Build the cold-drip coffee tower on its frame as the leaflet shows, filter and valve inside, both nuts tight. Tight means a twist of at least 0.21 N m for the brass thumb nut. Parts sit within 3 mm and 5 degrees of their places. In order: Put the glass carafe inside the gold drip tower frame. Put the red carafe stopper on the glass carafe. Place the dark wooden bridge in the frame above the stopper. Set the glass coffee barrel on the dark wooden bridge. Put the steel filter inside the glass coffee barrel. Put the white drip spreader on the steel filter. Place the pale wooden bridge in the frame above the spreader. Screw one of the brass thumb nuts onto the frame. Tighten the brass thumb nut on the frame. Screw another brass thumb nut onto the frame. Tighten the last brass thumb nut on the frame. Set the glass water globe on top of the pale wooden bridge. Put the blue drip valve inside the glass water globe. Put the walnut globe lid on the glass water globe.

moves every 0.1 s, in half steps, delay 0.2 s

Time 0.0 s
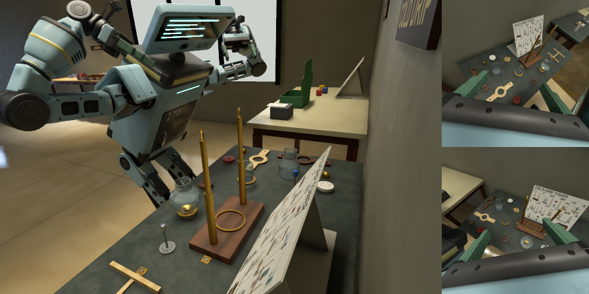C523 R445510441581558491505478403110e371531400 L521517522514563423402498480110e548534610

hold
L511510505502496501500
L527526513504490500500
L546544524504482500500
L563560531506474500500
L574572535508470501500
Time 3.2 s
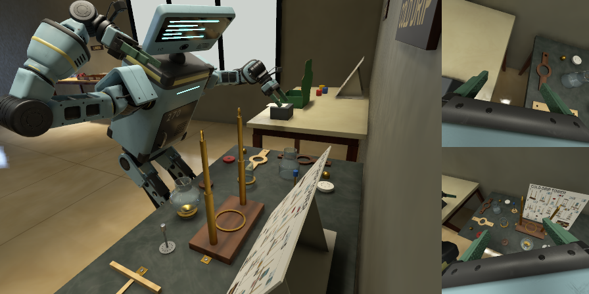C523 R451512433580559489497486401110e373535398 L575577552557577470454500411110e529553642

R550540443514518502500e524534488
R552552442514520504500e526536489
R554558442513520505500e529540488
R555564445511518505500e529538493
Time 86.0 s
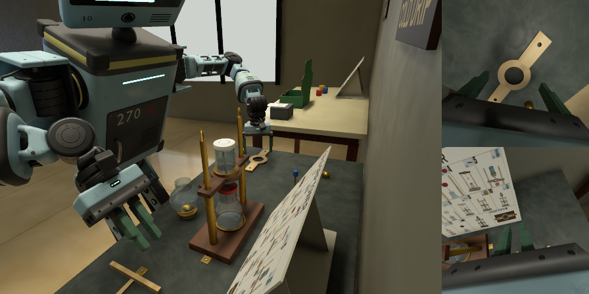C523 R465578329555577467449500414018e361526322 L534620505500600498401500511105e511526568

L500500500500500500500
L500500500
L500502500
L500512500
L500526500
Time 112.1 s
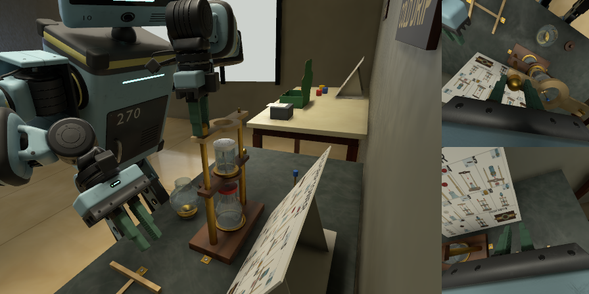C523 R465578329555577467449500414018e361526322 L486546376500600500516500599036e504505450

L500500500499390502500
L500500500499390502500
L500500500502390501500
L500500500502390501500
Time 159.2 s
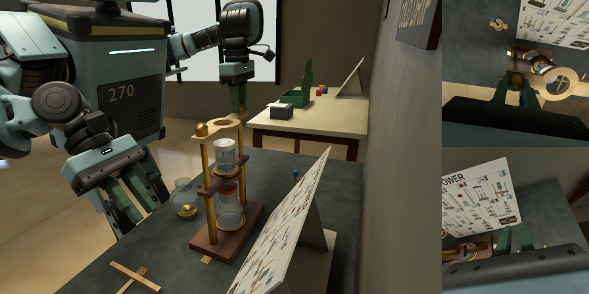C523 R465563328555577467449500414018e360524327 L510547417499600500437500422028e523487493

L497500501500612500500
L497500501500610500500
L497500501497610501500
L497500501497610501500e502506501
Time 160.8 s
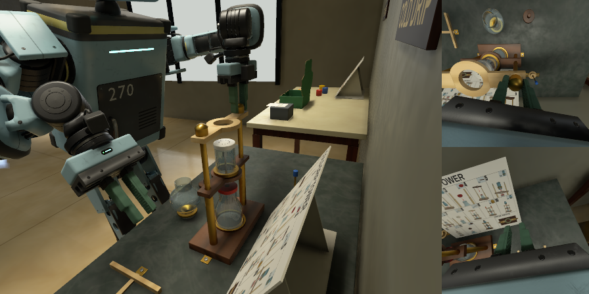C523 R465563328555577467449500414018e360524327 L510547417499600500576501565028e524496493

L497500501500520500508
L498500499500438500500e501492503
L500502500500400500500
L500500500500394500500
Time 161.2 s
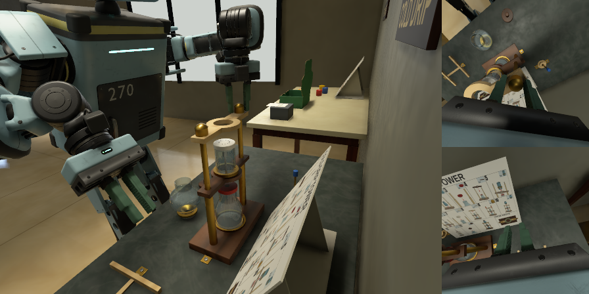C523 R465563329555577467449500414018e360524327 L509547417499600500594501534036e524498492

L500498500499394502500
L500500500501392503500e498490499
L500500500502392501500
L500500500502394501500
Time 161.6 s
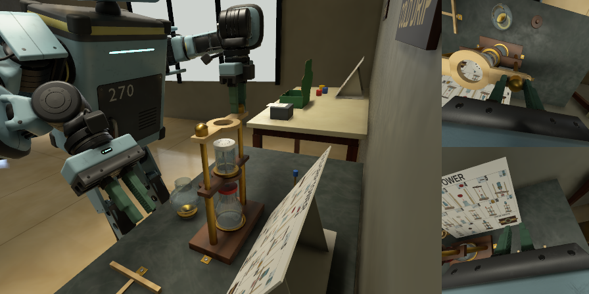C523 R465563329555577467449500414018e360524327 L509547417499600500541501591036e524496493

L500502500502392501500
L500500500500392500500
L500498500500394500500e497484501
L500500500500392500500
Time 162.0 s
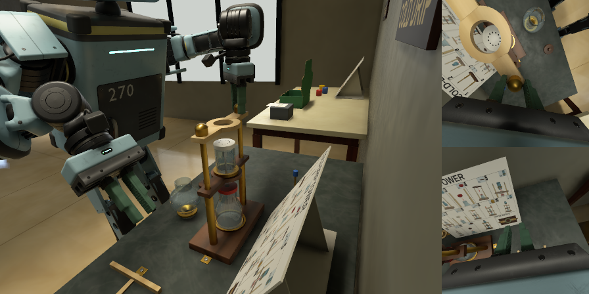C523 R465563329555577467449500414018e360524327 L509547417498600500462499592036e524495493

L500500500502392501500
L500502500502392501500
L500498500500394500500
L500500500500394500500
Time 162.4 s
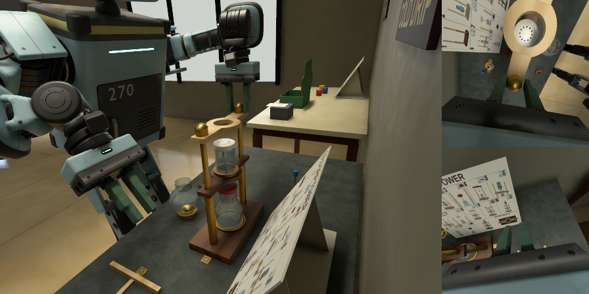C523 R465563329555577467449500414018e360524327 L509547417498600500407498536036e523492493

L500500500502394501500e497486497
L500500500502392501500
L500498500502392501500
L500500500502394501500
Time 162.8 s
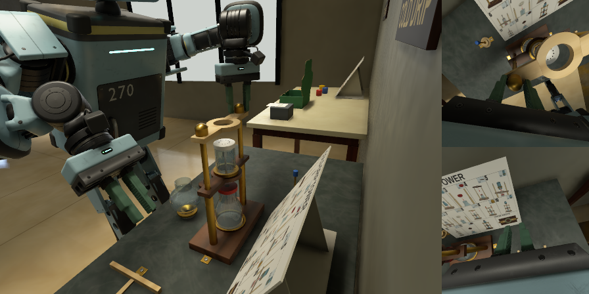C523 R465564329555577467449500414018e360524327 L509547417499600500410499457036e523490493

L500500500500392500500e496480500
L500500500500392500500
L500500500502394501500
L500500500502394501500
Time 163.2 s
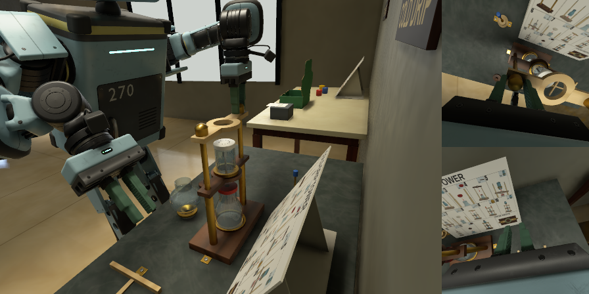C523 R465563329555577467449500414018e360524327 L509547417499600500469499405036e522487493

L498500499502394501500
L500500500502392501500
L500500500502392501500e493478497
L500500500502402501500
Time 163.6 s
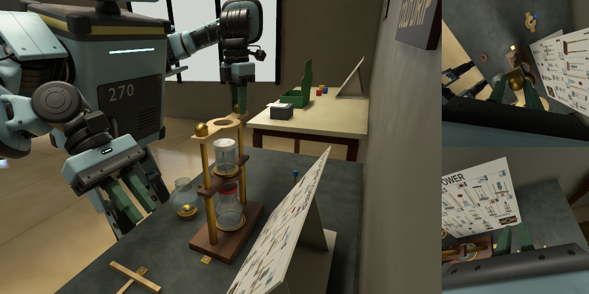C523 R465563329555577467449500414018e360524327 L509547417498600500547501412036e522484493

L500500500500440500500
L500500500500478500500
hold
hold
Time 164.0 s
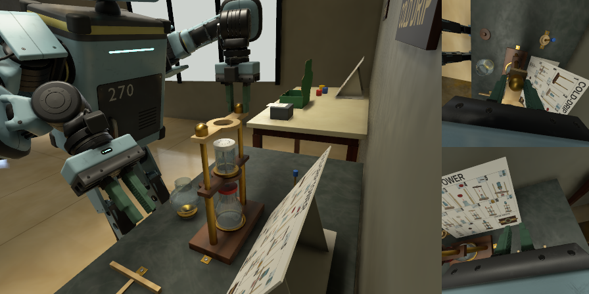C523 R465563329555577467449500414018e360524327 L509547417498600500588501452036e520480492

L500500500500546500484
L500500500498590499500
L500502500498606499500
L497502501498610499500
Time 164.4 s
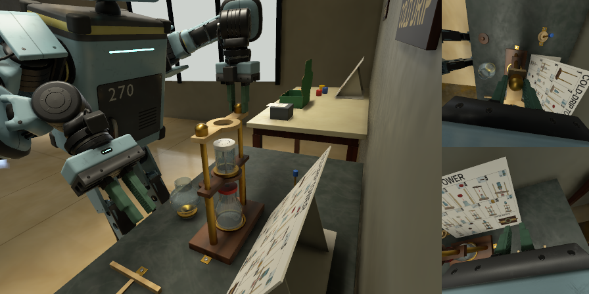C523 R465563329555577467449500414018e360524327 L510547417499600500575501434028e521481492

L497502501500608500500
L497502501498608499500
L497502501498610499490
L497502501498610499500e503510499
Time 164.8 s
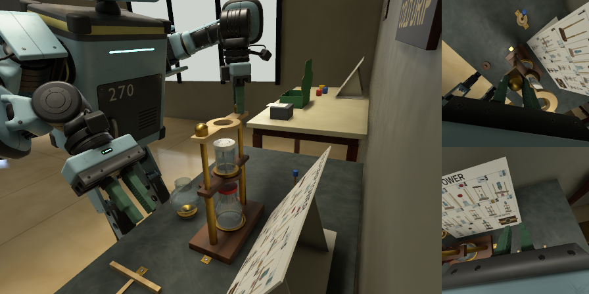C523 R465563329555577467449500414018e360524327 L510547417499600500503500400028e522485493

L498500499498608499500
L498500499497608501500
L498500499497608501500
L498500499497610501500
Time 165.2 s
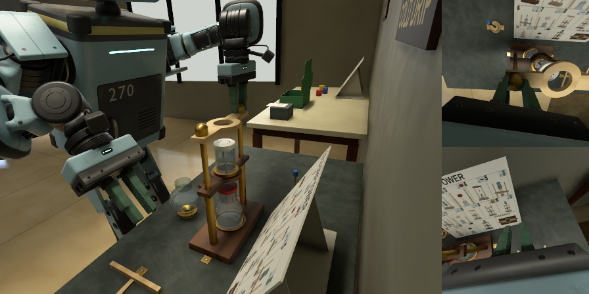C523 R465564329555577467449500414018e360524327 L510547417499600500429500429028e523488493

L498500499497610501500
L496500498497608501500e502508501
L496500498497608501500
L496500498497606501500
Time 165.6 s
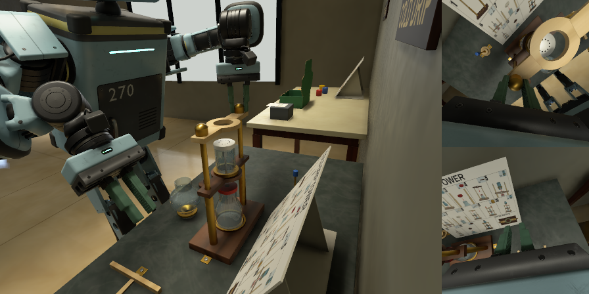C523 R465563329555577467449500414018e360524327 L510547417499600500400499504028e523491493

L496500498498590499500
L496500498498572499500
L496500498498562499500
L496500498497562501500
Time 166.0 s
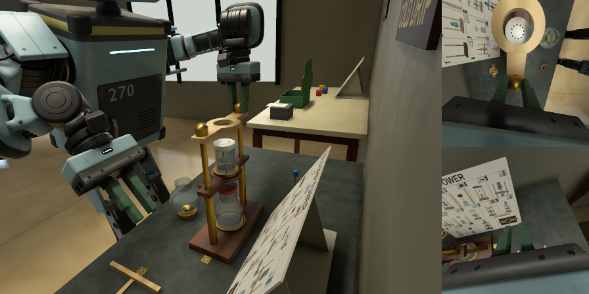C523 R465563329555577467449500414018e360524327 L510547417499600500427499568028e524493493

L496500500497562501500
L496500500498560499500
L496500500498562499500e500498500
L496500500498562499500
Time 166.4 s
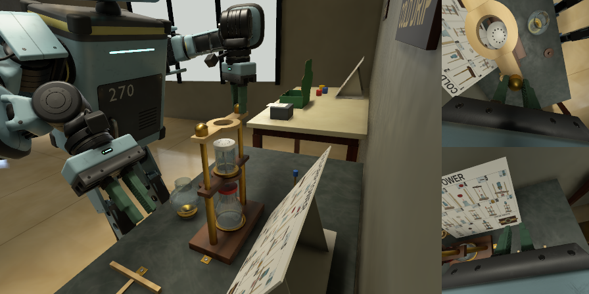C523 R465563328555577467449500414018e360524327 L510547417499600500465499594028e524495493

L496500500499562502500
L497500501500560500500
L500500500498538499500
hold
